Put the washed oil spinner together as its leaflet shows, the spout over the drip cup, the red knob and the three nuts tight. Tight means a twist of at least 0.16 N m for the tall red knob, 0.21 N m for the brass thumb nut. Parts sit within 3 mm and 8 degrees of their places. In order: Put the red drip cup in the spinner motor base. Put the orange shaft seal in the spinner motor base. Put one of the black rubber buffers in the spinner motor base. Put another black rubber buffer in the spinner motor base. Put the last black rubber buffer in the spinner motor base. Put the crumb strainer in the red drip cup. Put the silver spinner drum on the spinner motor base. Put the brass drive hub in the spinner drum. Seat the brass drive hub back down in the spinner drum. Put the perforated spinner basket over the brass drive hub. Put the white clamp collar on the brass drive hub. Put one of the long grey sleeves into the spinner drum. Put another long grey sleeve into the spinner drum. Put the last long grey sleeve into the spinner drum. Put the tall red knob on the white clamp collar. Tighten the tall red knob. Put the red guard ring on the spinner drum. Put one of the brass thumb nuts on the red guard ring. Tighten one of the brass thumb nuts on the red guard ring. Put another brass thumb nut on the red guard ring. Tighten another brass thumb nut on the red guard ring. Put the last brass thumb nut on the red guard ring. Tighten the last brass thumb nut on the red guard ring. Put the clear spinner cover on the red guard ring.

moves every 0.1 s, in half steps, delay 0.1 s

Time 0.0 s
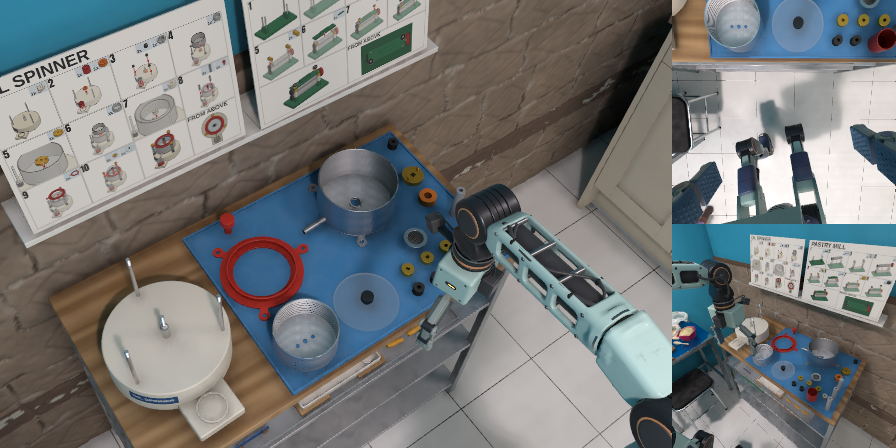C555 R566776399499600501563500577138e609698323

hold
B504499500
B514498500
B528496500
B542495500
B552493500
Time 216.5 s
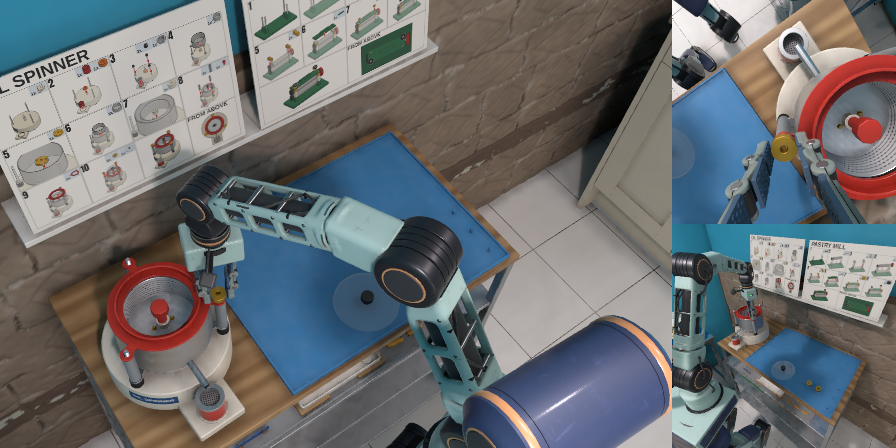C555 R467801423499600500402499481029e540709379

R502506502500610500500
R502506502500610500500
R502506502500610500500
R502506502500610498500
R502506500500608498500
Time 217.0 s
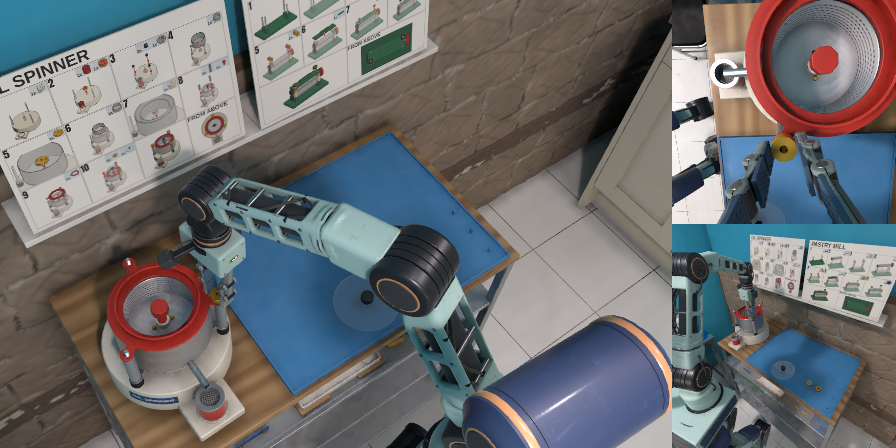C555 R467801422498600500432499573029e539708376

R502506500500612498500
R502506500500608500500
R502506500500610498500e486502480
R502506500500608498500
R502506500500612498500
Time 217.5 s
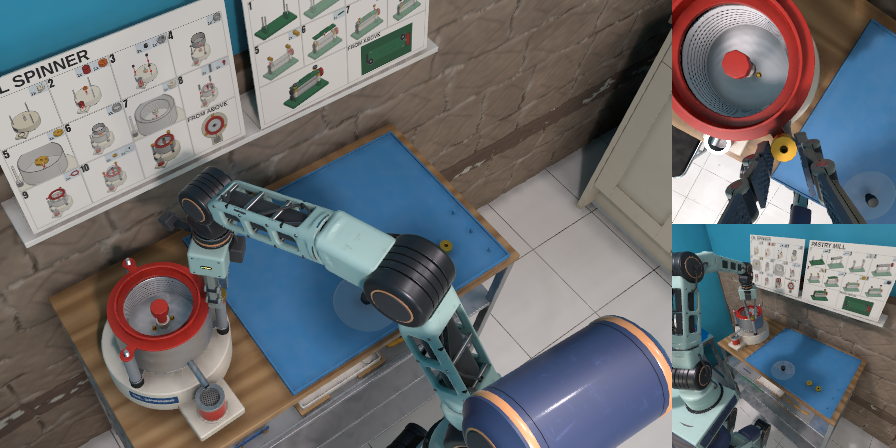C555 R467801422498600500525500597029e537708372

R502506500500610500500
R502506498500612500500
R502506498500610500500
R502506498498610500500
R502506498498610500500
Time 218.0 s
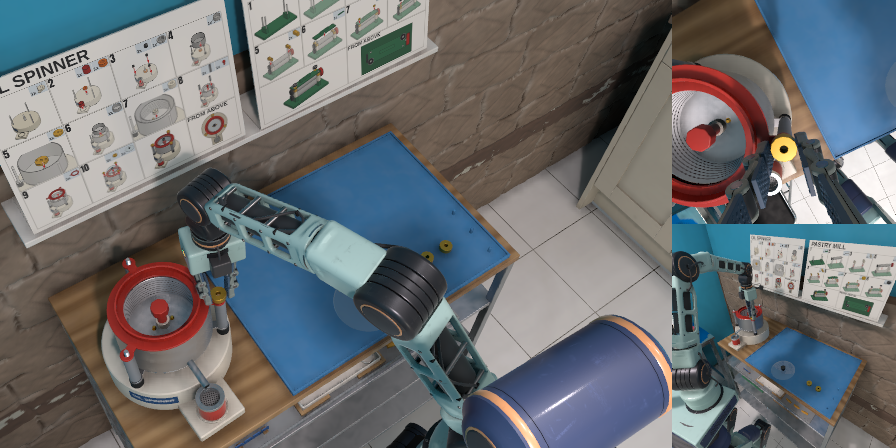C555 R467801422498600501596501530029e534709368

R500506498500612498500e480510480
R500506500500610498500
R500506500500612500500
R500506500500610500500
R500506500500608500500
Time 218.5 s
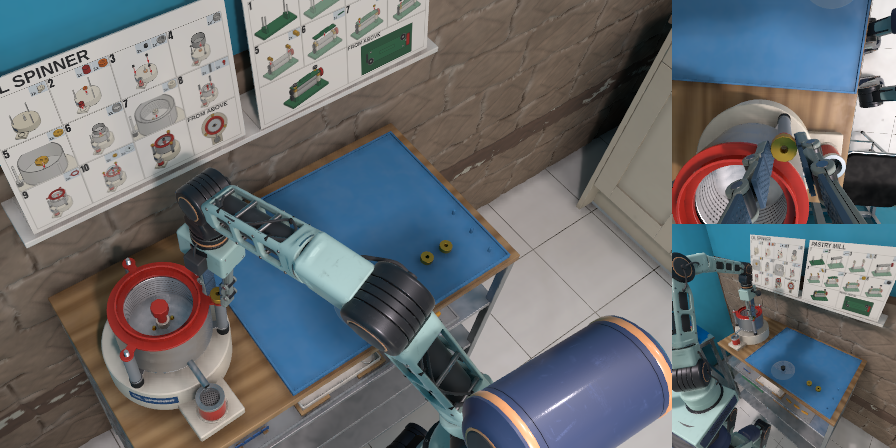C555 R467801422499600501576501435029e530711363

R500504500500592500500
R500504500500572500500e480512484
R500504500500540500500
hold
hold
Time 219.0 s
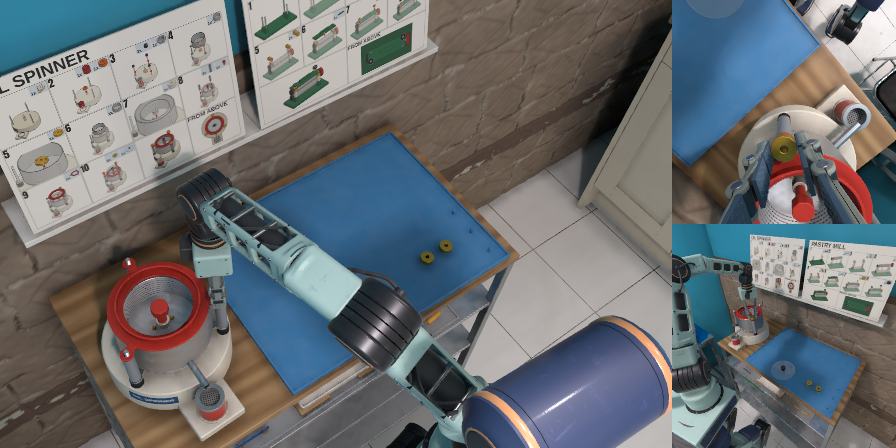C555 R467802422499600500513501401029e526713359

hold
R500506500500500498510
R500506500500500498507
hold
hold
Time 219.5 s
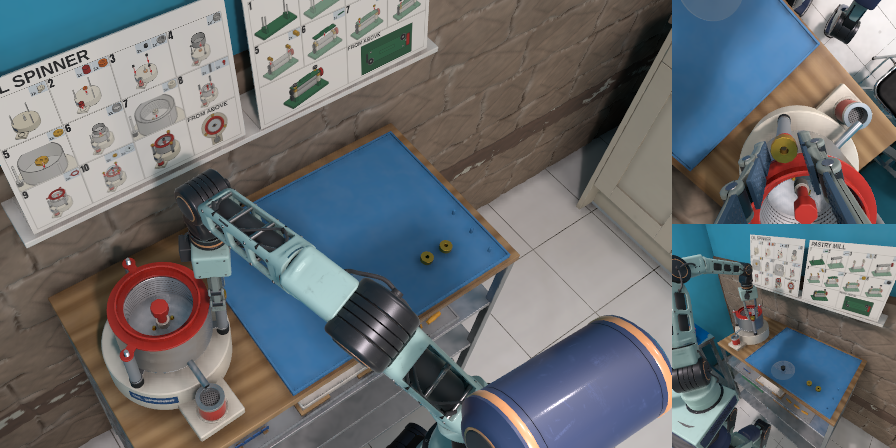C555 R467802422500600500512500401036e526713359

R500498500500486500500
R500498500500462500500
R500500500500436500500
R500500500498414500500
R500500500498400500500
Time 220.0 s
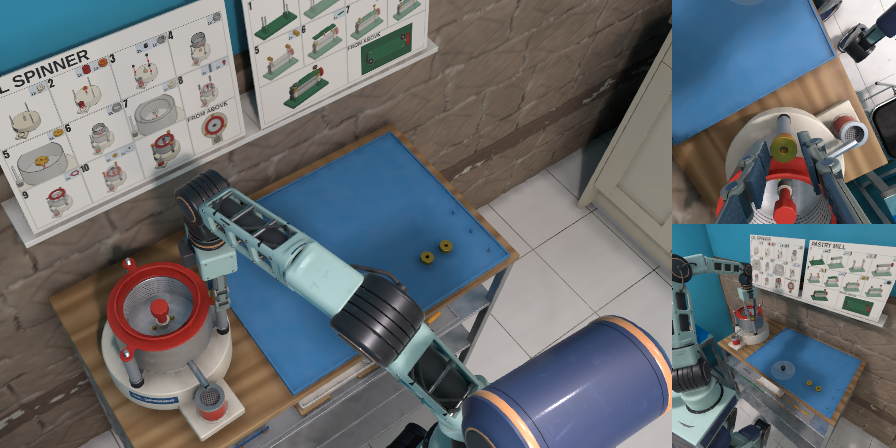C555 R467802422500600501545501411036e527713361

R500498500500398502500
R502498500500398502500
R502500500500398500500
R500500500500398500500
R500500498500396500500
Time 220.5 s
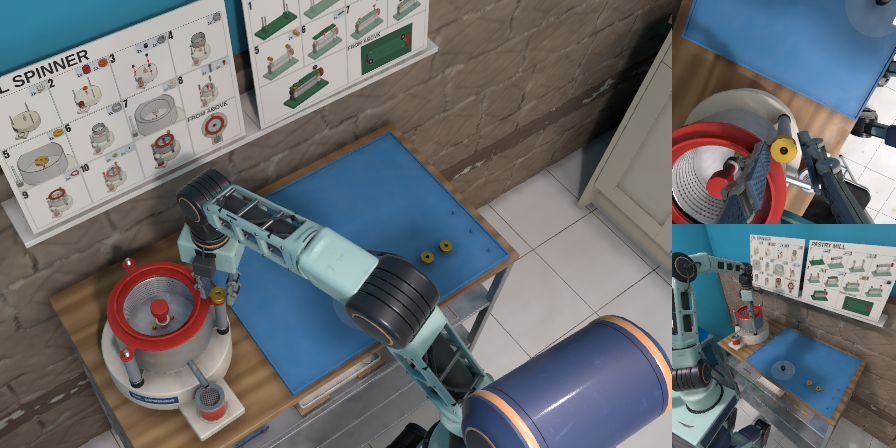C555 R467802422499600501599501486036e532710366

R500500500500398500500
R500500500498396500500
R500500500498398500500
R500500502500398500500
R500500500500396500500e504498508
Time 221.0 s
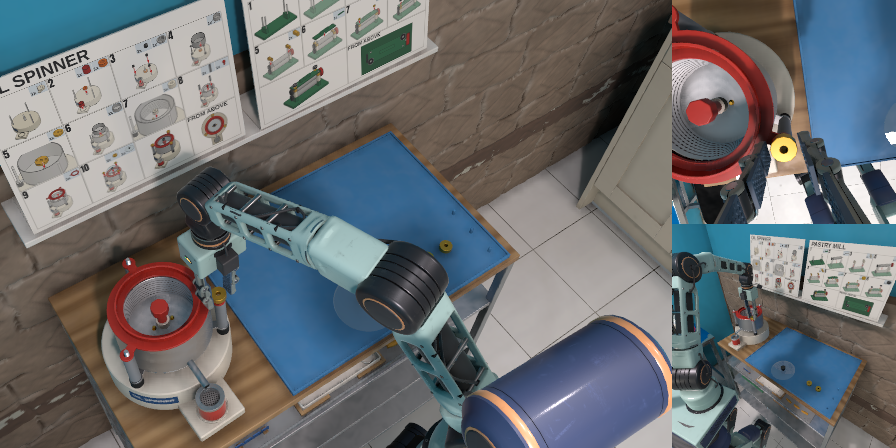C555 R467802422499600500568501573036e535709370

R500500500500396500500
R500500500500398500500
R500500502500398500500
R500498500500396500500
R500498500500398500500
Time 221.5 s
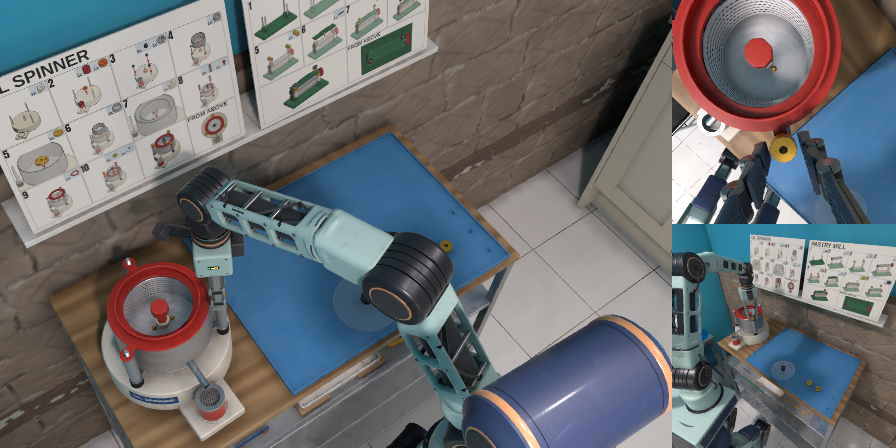C555 R467802423499600500487500599036e537709373

R500500500500396500500
R498500500500396500500
R498500500500398500500
R500500500500398502500
R500500502500398502500
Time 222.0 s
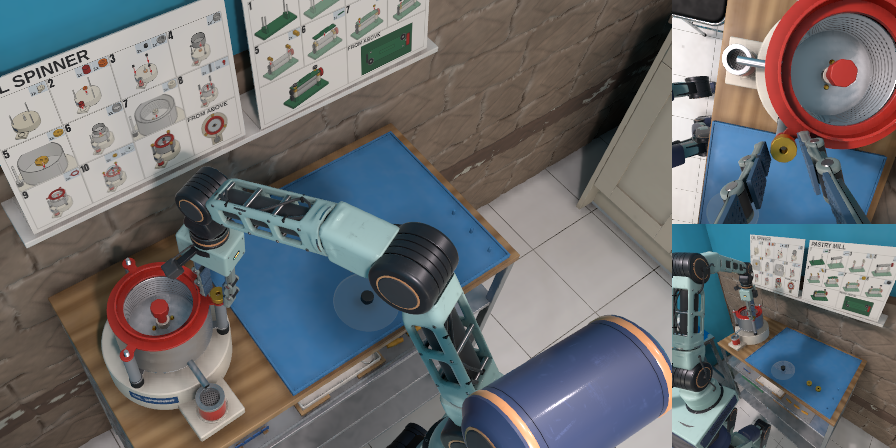C555 R467802422499600500407499537036e539709377

R500500500500398500500
R500500500500406500500
R500500500500424500500e502500504
R500500500500448500500
R498500498500478500500
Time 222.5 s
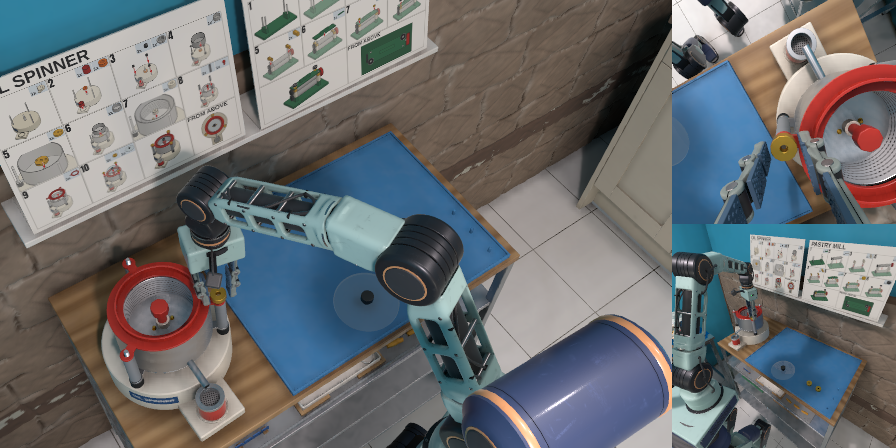C555 R467802423499600500410499457036e541709380

hold
R500500500500500500500
R500500500500500500464
hold
hold
hold
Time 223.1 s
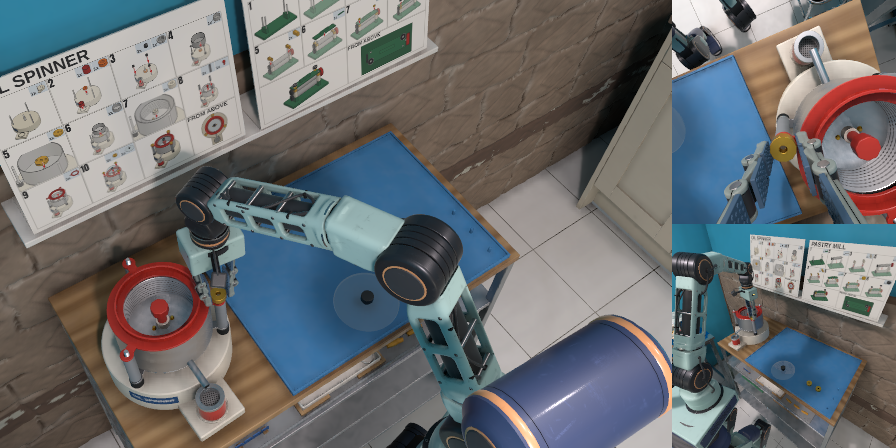C555 R467802423499600500412499452029e541709380

hold
hold
R500500500500514500500
R500500500500540500500
R500500500500568500500
